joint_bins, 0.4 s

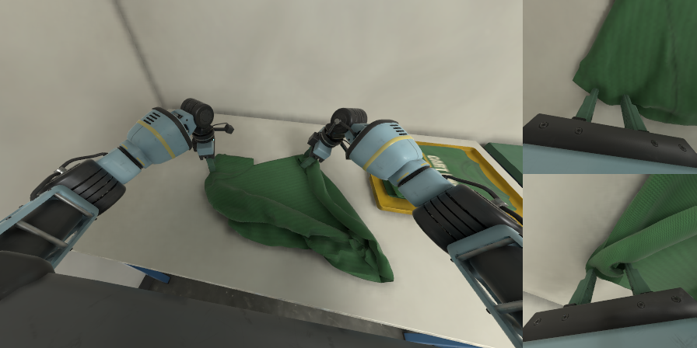R joints 98 13 -62 51 -107 74 -48, 694 -83 32, 18 37 -91, -97 23 -9, 52. L joints 93 29 -59 65 62 -96 -44, 632 265 15, 0 0 -100, -95 -31 0, 41. Torso joints 386. Base. Head 9 49. Camera 198 12 487, 65 10 -75, 15 -99 0

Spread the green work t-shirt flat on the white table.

128 128 128 129 128 127 128 106 128 128 128 127 129 128 127 88 128 128 128 128 128 128
